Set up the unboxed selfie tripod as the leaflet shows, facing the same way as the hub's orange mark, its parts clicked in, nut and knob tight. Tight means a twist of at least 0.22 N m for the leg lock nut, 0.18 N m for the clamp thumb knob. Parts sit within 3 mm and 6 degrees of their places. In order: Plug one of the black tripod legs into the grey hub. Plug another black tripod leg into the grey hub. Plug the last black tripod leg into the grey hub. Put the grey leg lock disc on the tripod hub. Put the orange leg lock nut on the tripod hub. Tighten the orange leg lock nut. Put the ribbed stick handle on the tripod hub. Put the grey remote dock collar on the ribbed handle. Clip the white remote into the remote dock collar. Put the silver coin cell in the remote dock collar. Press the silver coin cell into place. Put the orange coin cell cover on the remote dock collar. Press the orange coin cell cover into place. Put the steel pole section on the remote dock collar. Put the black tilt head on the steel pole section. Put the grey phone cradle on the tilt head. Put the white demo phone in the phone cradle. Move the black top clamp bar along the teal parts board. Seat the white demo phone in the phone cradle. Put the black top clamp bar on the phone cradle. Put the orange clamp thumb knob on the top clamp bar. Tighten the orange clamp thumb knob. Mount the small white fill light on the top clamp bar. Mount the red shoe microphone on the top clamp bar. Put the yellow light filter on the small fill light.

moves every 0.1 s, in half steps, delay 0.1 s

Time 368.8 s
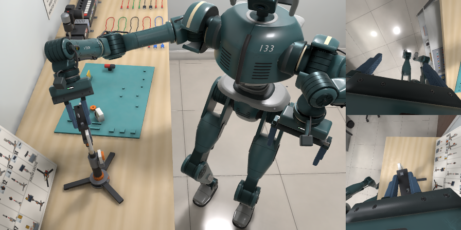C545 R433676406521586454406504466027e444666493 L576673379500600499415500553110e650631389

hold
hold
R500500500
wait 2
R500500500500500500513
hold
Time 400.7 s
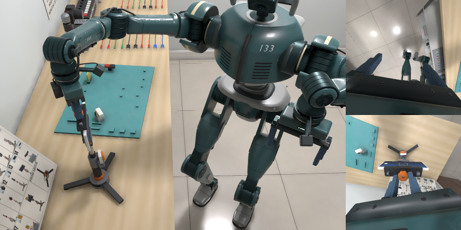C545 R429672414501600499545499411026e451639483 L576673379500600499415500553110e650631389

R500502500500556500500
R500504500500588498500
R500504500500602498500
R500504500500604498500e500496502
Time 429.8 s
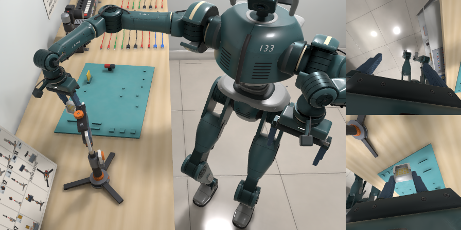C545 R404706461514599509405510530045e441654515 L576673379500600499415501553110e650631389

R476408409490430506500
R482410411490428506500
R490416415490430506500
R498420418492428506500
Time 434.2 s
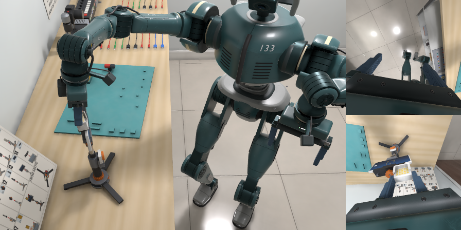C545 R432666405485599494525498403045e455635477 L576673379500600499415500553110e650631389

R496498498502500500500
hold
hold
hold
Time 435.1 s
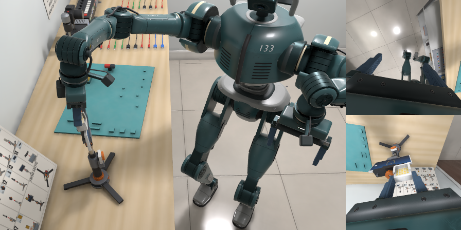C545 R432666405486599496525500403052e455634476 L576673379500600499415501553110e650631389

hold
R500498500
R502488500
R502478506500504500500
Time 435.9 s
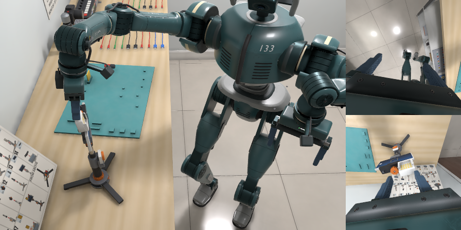C545 R431661409486599496517498401058e454632480 L576673379500600499415500553110e650631389

R459530608492564496500
R459538616492568494480
R460542620492570494500
R465544619492570494500
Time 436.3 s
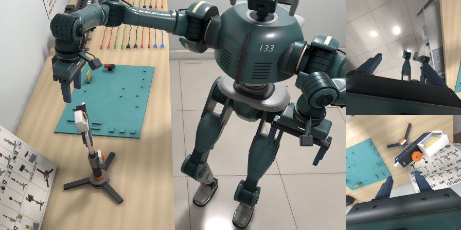C545 R423666431487599497473493404058e445638501 L576673379500600499415500553110e650631389

R467544619494570494500
R471546619494570494500
R475548619494570494500
R476550621494572496500
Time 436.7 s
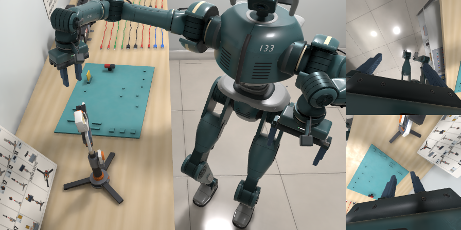C545 R416676456490599497428491431038e443646525 L576673379500600499415500553110e650631389

R480550621496570496500
R484552621496570494500
R489554620496570494500
R493554618496570496500
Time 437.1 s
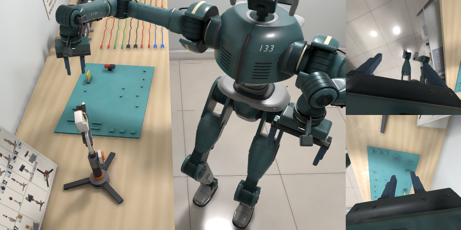C545 R412687483492600498403492477038e448656546 L576673379500600499415500553110e650631389

R497556620496570496500e556540581
R499558620496570496500e559540575
R503560618496568496500e563542567
R507560620498568496500
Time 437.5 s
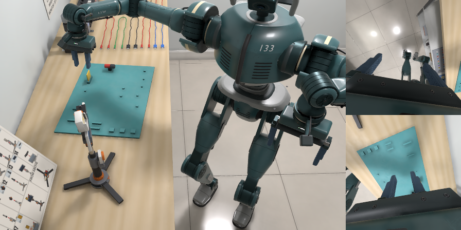C545 R411699508495600498404495529038e460664564 L576673379500600499415500553110e650631389

R511560617498568498500
R513562617500568498500
R515562615500566498500e566526541
R519564617500566496500e566530535
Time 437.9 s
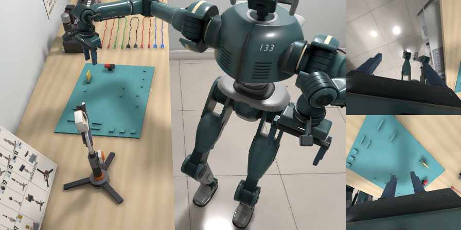C545 R413712533496600500430498572038e474670576 L576673379500600499415500553110e650631389

R521564613500566498500e563528529
R525566613500566498500e561524525
R527566609500562498500e557524519
R526562599500556498500e547522512
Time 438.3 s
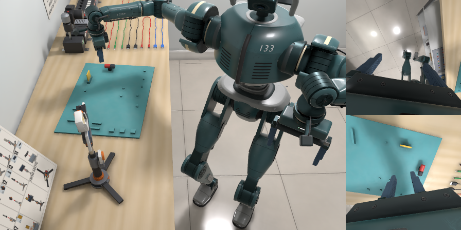C545 R417726558499600501473499596038e488676583 L576673379500600499415500553110e650631389

R522558579500546498500e536518508
R515548557502532500500e522516503
R509532528502516500500
R504518510500506500500
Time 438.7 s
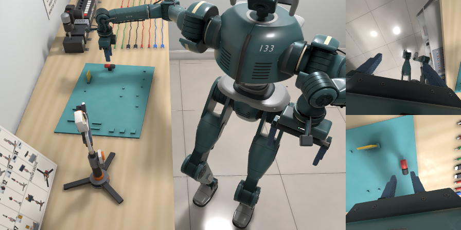C545 R422739575500600501507499600038e496681585 L576673379500600499415500553110e650631389

R500508502
hold
hold
hold
hold
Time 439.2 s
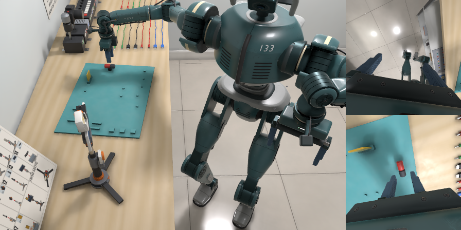C545 R422741576500600501510499599038e496681585 L576673379500600499415500553110e650631389

R500508498
R500518498
R500530496
R502538496
R502538496498498500500
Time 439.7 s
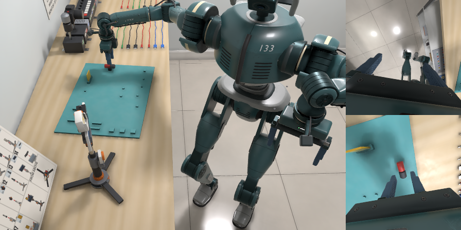C545 R422745576500600501510499599038e496682584 L576673379500600499415500553110e650631389

R500532498e498516494
R500522498e498516494
R500514500
hold
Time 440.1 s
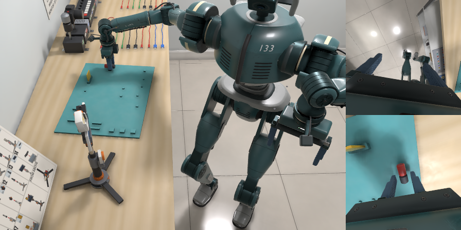C545 R423752575501600500509500600038e496685583 L576673379500600499415500553110e650631389

hold
R500500500500500500462
hold
hold
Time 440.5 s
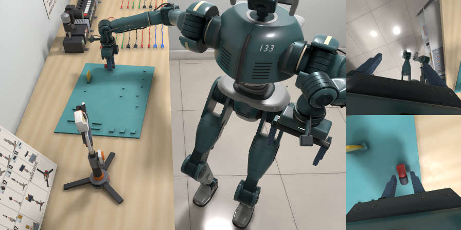C545 R423752575500600500509500600028e496685583 L576673379500600499415500553110e650631389

hold
hold
hold
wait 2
R500490500
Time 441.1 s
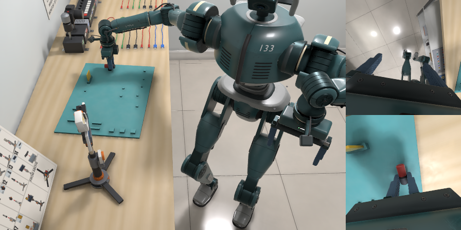C545 R423752575500600500509500600020e496685583 L576673379500600499415500553110e650631389

R500478496
R503464486498500498500
R505454468494502498500
R509452436490502496500e498498500
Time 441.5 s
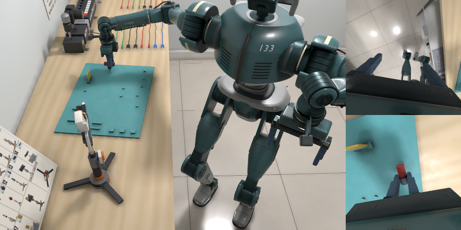C545 R423747573501600499509501600020e496684584 L576673379500600499415501553110e650631389

R512456406486502495500e492506496
R513460382480502493500e484510491
R516462371478502493500e478510489
R516462367478502493500e473512485
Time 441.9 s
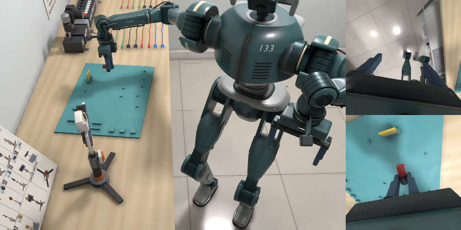C545 R426737552504599488511511599020e494684583 L576673379500600499415501553110e650631389

R516458365478502493500e465512480
R512454366480500493500e457508478
R510450368480500495500e449502476
R510446372482498495500e443494471
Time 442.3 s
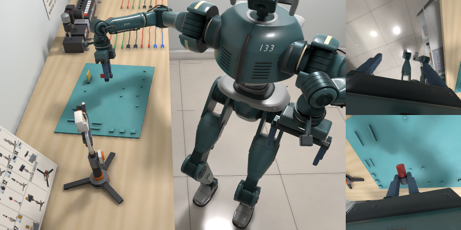C545 R429728524509596474513525596020e487686579 L576673379500600499415501553110e650631389

R508442372484498495500e437488467
R506438372486498497500e430476461
R504436378488496497500e426464457
R501430380490494498500e422448450
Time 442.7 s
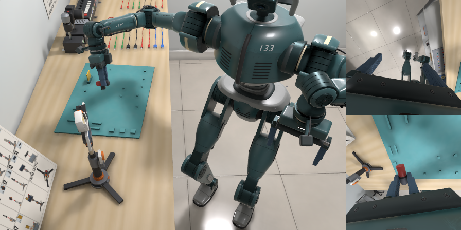C545 R430714494512593464512535593020e470681570 L576673379500600499415501553110e650631389

R499428384494492500500e422434444
R497426388498492502500e425420435
R497424392502490502500
R495420394506488502500
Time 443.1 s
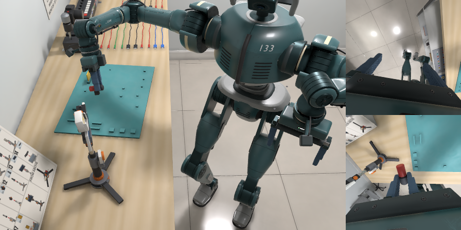C545 R430700473514592463507536593020e457669560 L576673379500600499415501553110e650631389

R495420398510488502500
R495416398514486505500
R495414400518484507500
R496414402522482507500e496398360
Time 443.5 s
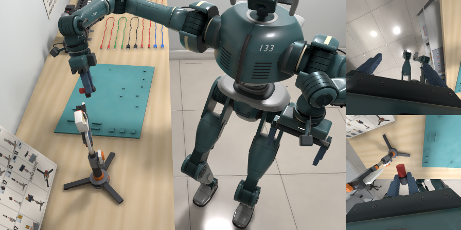C545 R429680448515596476495526597020e445641531 L576673379500600499415501553110e650631389

R496416404526480507500e515406349
R498424410526482507500
R502438418526484507500
R503464438520486505500
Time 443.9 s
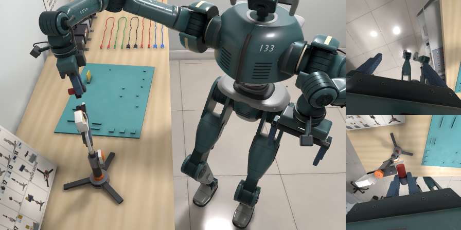C545 R428665431513599494482509598020e448627507 L576673379500600499415501553110e650631389

R504490460514490505500
R501508482
R500514496
R500512502
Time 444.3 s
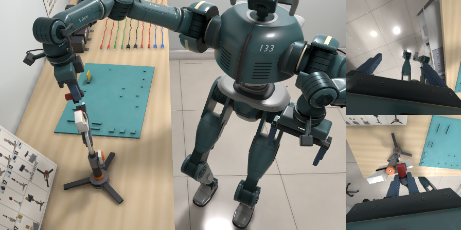C545 R429663424511599503476500597020e454624488 L576673379500600499415501553110e650631389

hold
hold
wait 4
R500502500
R504506500500498500500
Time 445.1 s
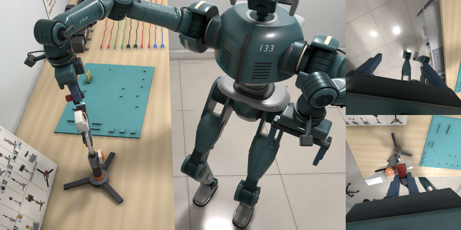C545 R429664424511599503476500597020e454625489 L576673379500600499415500553110e650631389

R506510498
R506508498
R504508500
R502506502
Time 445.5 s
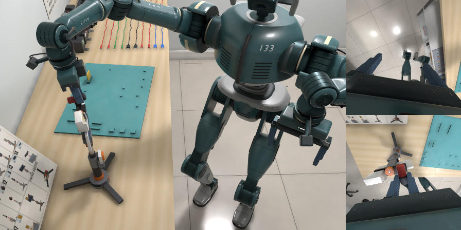C545 R430666424511599503475500597020e453625490 L576673379500600499415500553110e650631389

R502506500
R504506500
R504506500
R502508500
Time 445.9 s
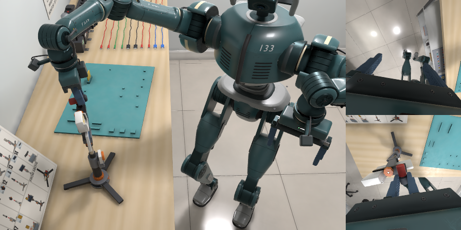C545 R431668424511599503475500597020e453625491 L576673379500600499415500553110e650631389

R500510500
R500510500
R500506500
R500500500
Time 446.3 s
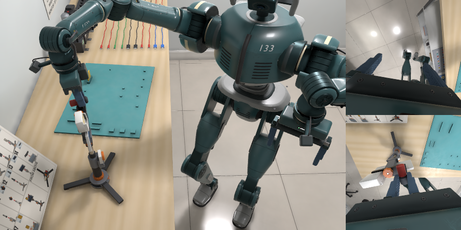C545 R431669424511599503475500597020e452626491 L576673379500600499415500553110e650631389

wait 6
R500502498
R500506498
R500510498
R500514496
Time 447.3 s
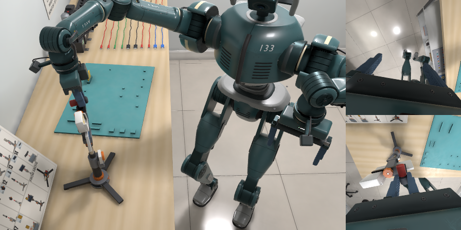C545 R431669424510599503475500597020e452626491 L576673379500600499415500553110e650631389

R500518494
R500520494
R500524494
R500526494
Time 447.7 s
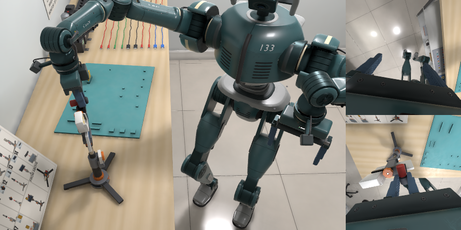C545 R431670424510599503476500597020e452626491 L576673379500600499415500553110e650631389

R496502498
hold
hold
hold
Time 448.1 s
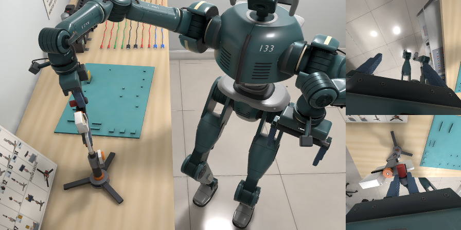C545 R431669424511599504475499597020e452626490 L576673379500600499415500553110e650631389

hold
hold
R498504502498500500500
R498504504496500500500
hold
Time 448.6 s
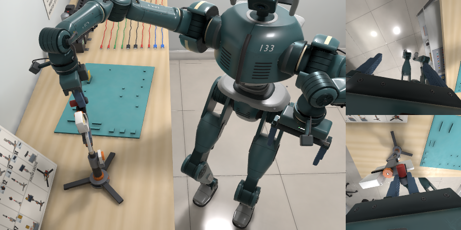C545 R431670424511599503475500597020e452626491 L576673379500600499415500553110e650631389

hold
hold
R500504500500500500514
hold
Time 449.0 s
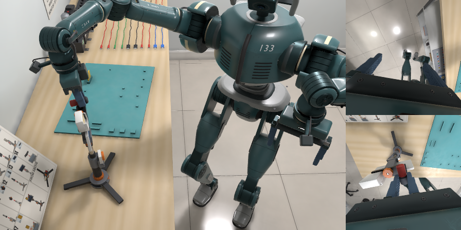C545 R431670424511599502475501597020e452627492 L576673379500600499415500553110e650631389

hold
hold
R498494500
R498484498
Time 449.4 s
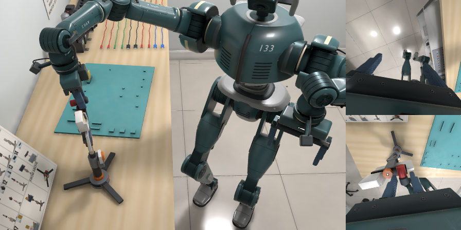C545 R431670424512599502475501597034e452627492 L576673379500600499415500553110e650631389

R494474500498498502500
R486464505498492502500
R469470517494482502500
R451488532490470504500
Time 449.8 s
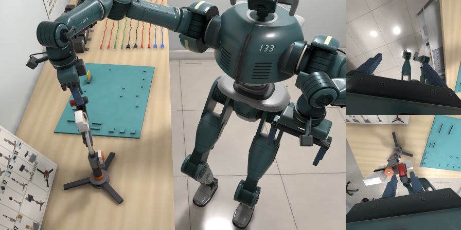C545 R429665425511599501473502596034e453625491 L576673379500600499415500553110e650631389

R437512555488460505500
R432534577486454507500
R438550595486454509488
R447558604488458507500
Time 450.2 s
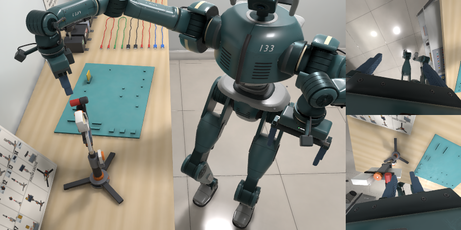C545 R415668438507600494444509582034e446631509 L576673379500600499415500553110e650631389

R459560606490462508500
R465562609492466508500
R471562609494470508500
R475564609494474508500
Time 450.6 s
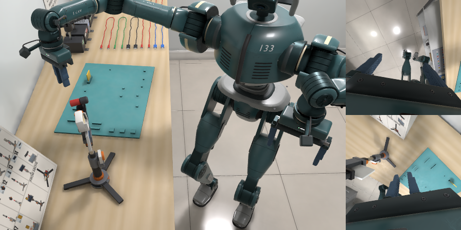C545 R408680458505599488425512565022e444640527 L576673379500600499415500553110e650631389

R479566611494476506500
R481566613496476506500
R483566613496476506500
R485566613496478506500
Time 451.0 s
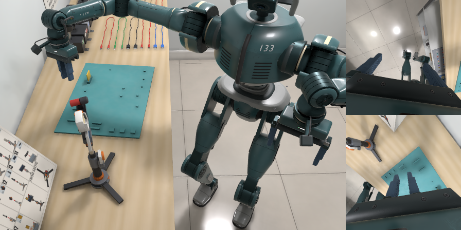C545 R403694482502599483414510549022e449655547 L576673379500600499415500553110e650631389

R487566614496480506500e547574564
R489566612498480506500
R491566610498480506500
R493566614498482506500
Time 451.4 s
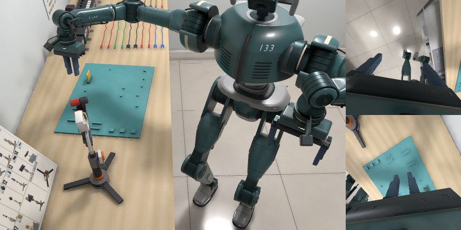C545 R400708506501598480406508534022e458670561 L576673379500600499415500553110e650631389

R493568614496482506500
R493568612498484508500e543538530
R493566612498484506500e541532524
R495566612498484506500e531526517
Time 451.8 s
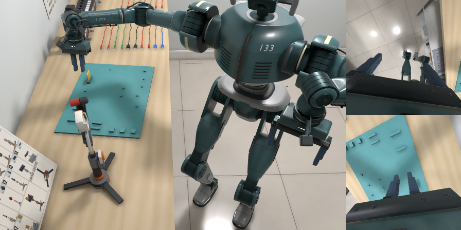C545 R398723530499597477402504522022e468679569 L576673379500600499415500553110e650631389

R495564600498486506500e524518511
R496560580500488506500e514512507
R498546552500492504500e506512500
R501532526
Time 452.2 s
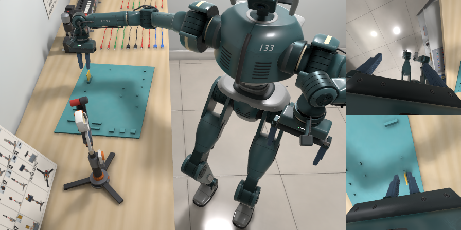C545 R397736551498597474401501511022e473683572 L576673379500600499415500553110e650631389

R500516508
hold
R500502500
hold
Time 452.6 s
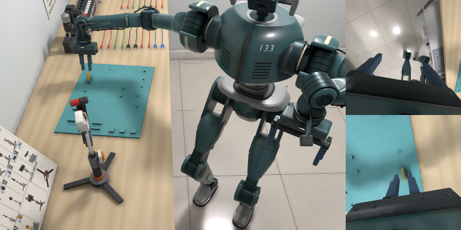C545 R398741554497597474401500510022e474684572 L576673379500600499415500553110e650631389

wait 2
R500506502500498498500
R502512502
R502520500
R502524502500498500500
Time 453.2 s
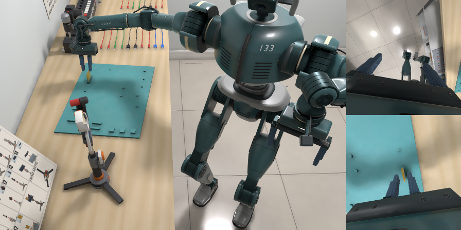C545 R398743554499597474400501509022e473685571 L576673379500600499415500553110e650631389

R500520502
R500512500
R500506500
hold
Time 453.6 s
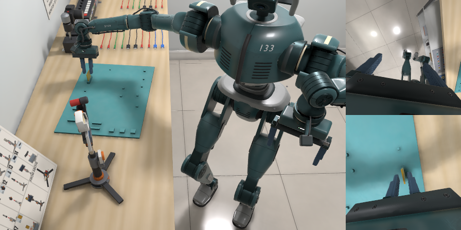C545 R398746554499597474400501508022e473685571 L576673379500600499415501553110e650631389

hold
R500500500500500500478
hold
hold
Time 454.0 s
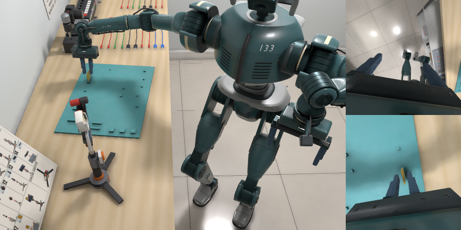C545 R398746555499597474400501508018e473685571 L576673379500600499415500553110e650631389

hold
hold
hold
R500490500
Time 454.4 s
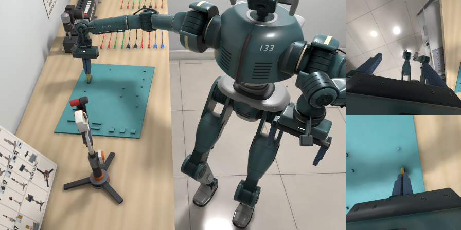C545 R398746555499597474400501508003e473685571 L576673379500600499415500553110e650631389

R500478498
R497458488
R493442474500500498500e490486498
R486432449500498498500e478480491
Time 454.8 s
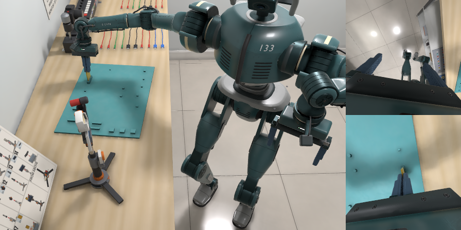C545 R398742554499597474400501508003e473684572 L576673379500600499415501553110e650631389

R479424425500496498500e467474482
R476422407500494498500e457468474
R475418397500494498500e452460466
R477420393500494498500e448454460
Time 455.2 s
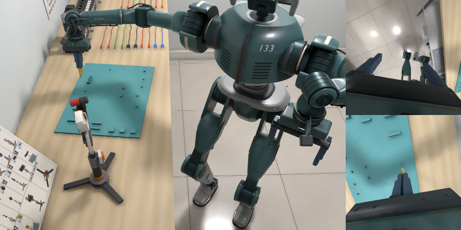C545 R394726539500597474400502506003e467678568 L576673379500600499415501553110e650631389

R479418391
R485420391500494498500
R487420389500494498500
R491424389500494498500
